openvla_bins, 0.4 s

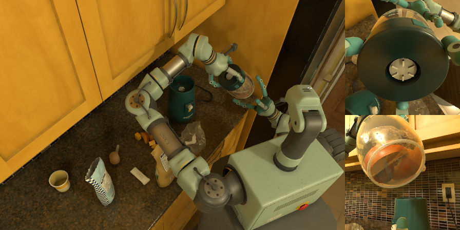R 344 -96 1297, -73 -54 -42, -16 -47 87, 142, tips 0 -82 147, 71 41 146, -71 41 147. L 231 -158 1176, 62 33 71, 61 36 -70, 97, tips 0 56 147, 48 -29 145, -49 -29 146. Base. Camera 2105, 1 -62 -78

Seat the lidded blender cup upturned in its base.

114 122 117 129 125 128 255 128 128 128 128 128 128 128 128 128 128 128 128 128 128 128 147 128 128 128 128 128 128 128 128 128 128 128 128
